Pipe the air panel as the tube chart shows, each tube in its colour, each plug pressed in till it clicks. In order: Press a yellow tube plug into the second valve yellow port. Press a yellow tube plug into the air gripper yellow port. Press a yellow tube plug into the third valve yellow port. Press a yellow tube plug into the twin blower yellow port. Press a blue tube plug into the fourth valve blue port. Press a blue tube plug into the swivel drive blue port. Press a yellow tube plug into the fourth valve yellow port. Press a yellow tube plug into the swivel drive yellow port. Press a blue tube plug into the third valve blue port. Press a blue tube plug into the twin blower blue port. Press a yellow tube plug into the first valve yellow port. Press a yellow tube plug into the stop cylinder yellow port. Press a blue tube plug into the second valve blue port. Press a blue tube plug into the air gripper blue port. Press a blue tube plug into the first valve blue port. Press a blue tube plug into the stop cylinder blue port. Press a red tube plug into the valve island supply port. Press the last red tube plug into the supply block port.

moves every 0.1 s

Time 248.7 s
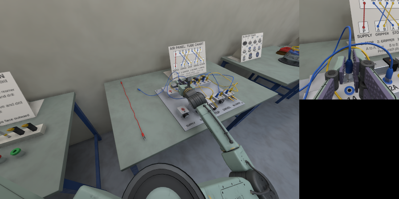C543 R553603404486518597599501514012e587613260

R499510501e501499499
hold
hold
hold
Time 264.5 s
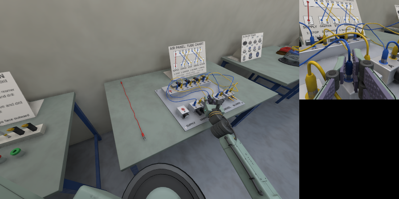C543 R596612371518509598598498482011e587607220

hold
R500497499
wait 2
R500498499
R500499499501500500514
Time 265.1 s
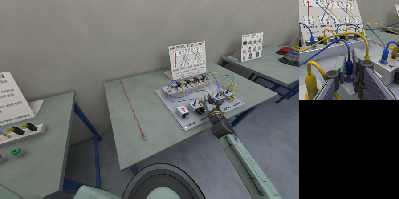C543 R596612371518509598598498482011e587606220

R500500499500500500511
hold
R499502501500500500500
R499501500
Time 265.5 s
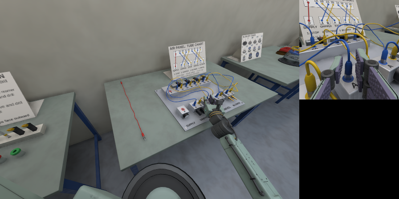C543 R596612371518509598598498482022e587607220

R499499498
R499497495
R498493490497500500500
R498490485493500501500
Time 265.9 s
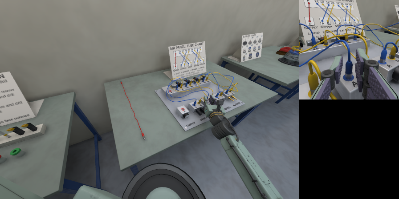C543 R596610368518510598598498482022e587604218

R497485481487500502500e510428487
R497482479482500503500e507408491
R497486486486500503500e502435496
R498495495e499487498
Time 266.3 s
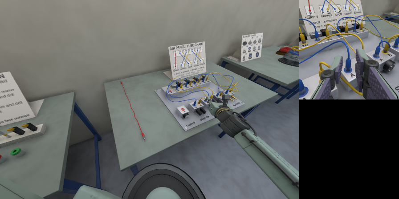C543 R595604361517530594598497482022e590574214

R500500500498500500500e500516499
Re499526499
Re498530499
R500498499499500500504e498524499
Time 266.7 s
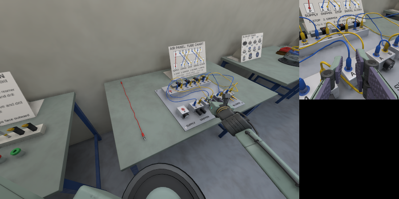C543 R594604361517532593598497483022e589584213

R500484492489500501500e501478500
R496468483479499501500e501437502
R486461480476498499500e496422505
R477463481477497497500
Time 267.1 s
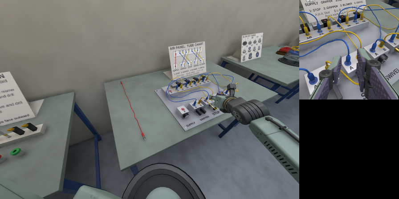C543 R592592355516553583599493485026e589565214

R464474483480496496500
R454483483481496496500e494460513
R445492482481496496500e500477521
R441500482482495496500e506491528
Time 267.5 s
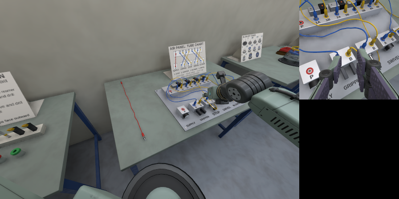C543 R574584347516574566599484494026e586547219

R438504482482495496500e510497537
R437506481482494497500e511499547
R439508482482494498500e510501555
R440511482482494498500e505497561
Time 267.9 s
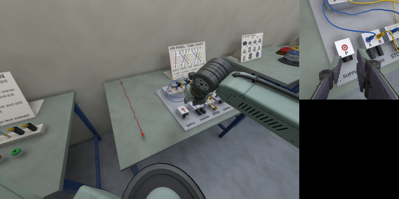C543 R547587338515587546598479507026e590546237

R440514483482494498500e500496566
R438516482482494499500
R439517482482494500500e487494570
R439517482483493500500e481497572
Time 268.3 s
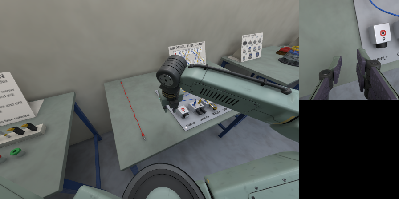C543 R522593330514596523596481522026e587543265

R439517483483493501500e474494568
R442517483483494501500e469494563
R448520485485495501500e471511562
R458525488488495502500e476521552
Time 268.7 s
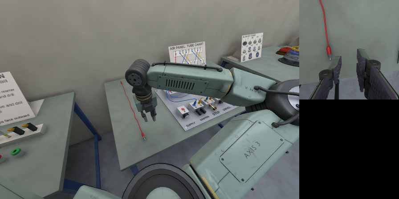C543 R497601323513599501593487535026e575543293

R471527492492497502500e484518534
R483526495495498501500e490512520
R492520498498499501500
R498514500
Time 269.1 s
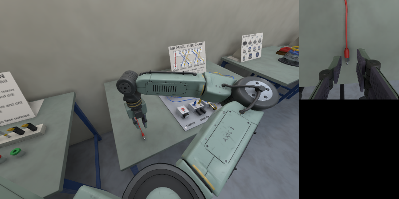C543 R489611320512599493592492539026e569548304

R500507500
hold
hold
R501511497
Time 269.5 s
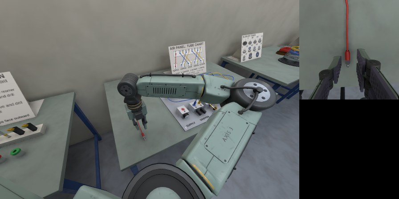C543 R489613320511599493592492539026e570550304

R503524494500499501500
R503530495500498501500e504513501
R501529497e501510503
R500521498
